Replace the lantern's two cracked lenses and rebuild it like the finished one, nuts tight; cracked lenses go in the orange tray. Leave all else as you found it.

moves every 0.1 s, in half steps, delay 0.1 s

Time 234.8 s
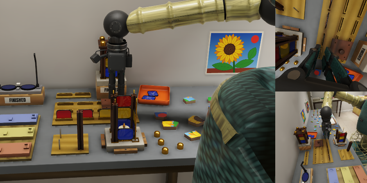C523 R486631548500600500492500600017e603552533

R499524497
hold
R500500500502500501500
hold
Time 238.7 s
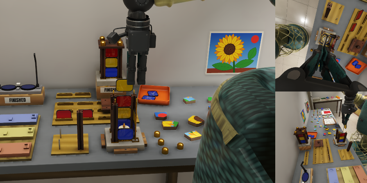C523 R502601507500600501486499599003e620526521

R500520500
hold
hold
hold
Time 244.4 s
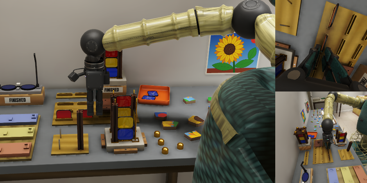C523 R468644546500600500486500599017e584561531

hold
hold
R500498500
hold
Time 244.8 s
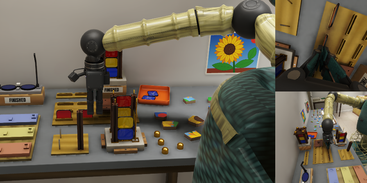C523 R468644546500600500486500599003e584561531

hold
hold
R500478500
R500452500500504500500
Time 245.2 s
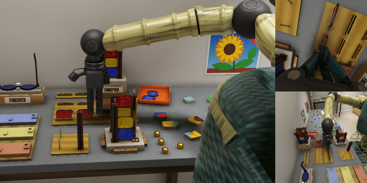C523 R468643546500600500486500599003e584561531

R504426496500516500500
R507410490500530500500
R516402481500548500500
R526404470500564500500
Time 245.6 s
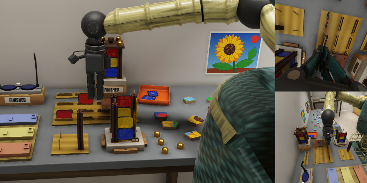C523 R469626545500600500503500600003e587552528

R538414459500570500500e536412468
R548422448498572499500
R555434438498572499500
R560444433498572499500
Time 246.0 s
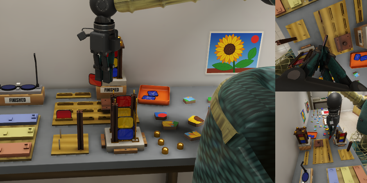C523 R478608535499600500553500585003e595534522

R564454429498572499500
R566462425498572499500
R567472424498570499500
R565484427498566499500
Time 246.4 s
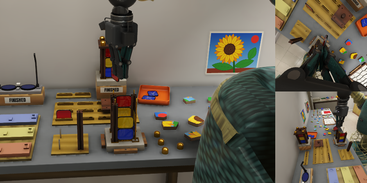C523 R492599519499600501589500545003e607516512

R557506439498550499500
R544528452498532499500
R524540474
R507538490499504497500
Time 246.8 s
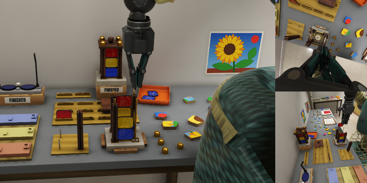C523 R503601506499600501599501514003e616505503

R499522497
R498508499
hold
hold
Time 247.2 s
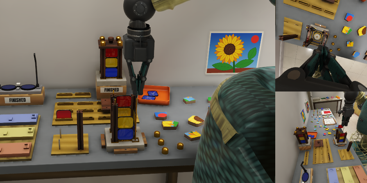C523 R503605506500600500599500514003e615505503

R501510498
R500518496
R499522497
R498522499
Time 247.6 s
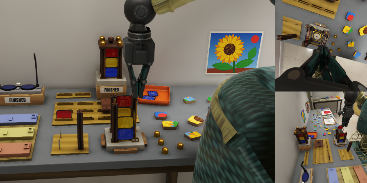C523 R503608505500600500599500514003e614506503

R500522500
R500522500
R500528500
R500532500
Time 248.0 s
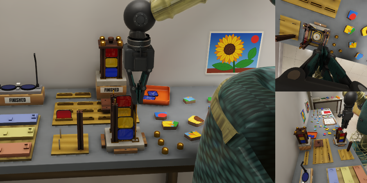C523 R503613506500600500599500514003e613507505

R500528500
R500518500
R500508500499500502500
hold
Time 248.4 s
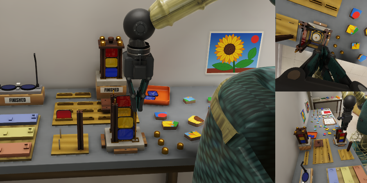C523 R503618506500600500599500514003e611509506

hold
hold
hold
R498498499
hold
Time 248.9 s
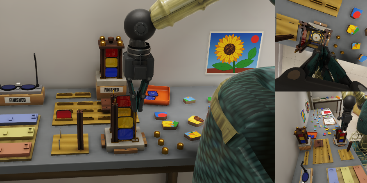C523 R503618506499600500599501514003e611509506

hold
hold
R500500500500500500510
R500500500500500500508
hold
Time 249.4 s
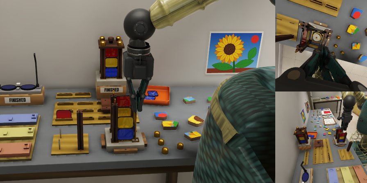C523 R503618506499600500599501514006e611509506

hold
R500488500
R498464499
R495446502
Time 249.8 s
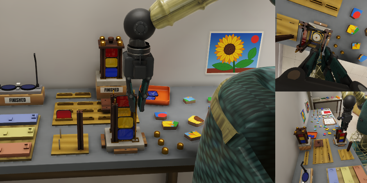C523 R503617506500600500599501514014e612509506

R488444507501496498500
R467456522501484498503
R442476541500468500500
R424492554500452500500
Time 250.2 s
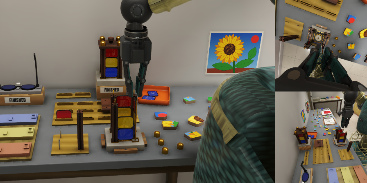C523 R499606508500600500598500519017e612508505

R417504560500442500500
R414510558500436500500
R415516559500434500500
R415520559501432503500
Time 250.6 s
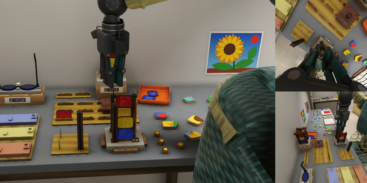C523 R483606520501600500583500556017e599521514

R418526558501432503500e427570522
R420534554502434501500
R423544551502434501500
R431558549504434502500
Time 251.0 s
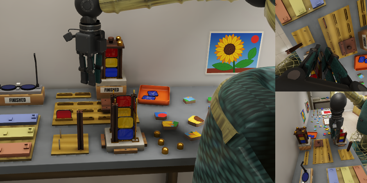C523 R465611533501600499545501589017e583537519

R441572542503434504500
R454580531501440503500
R471584519502454501500
R484576510502472501500
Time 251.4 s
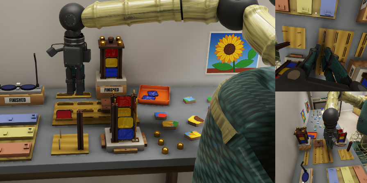C523 R453625542500600499500501600017e570554522

R492556503502486501500
R497532501
hold
hold
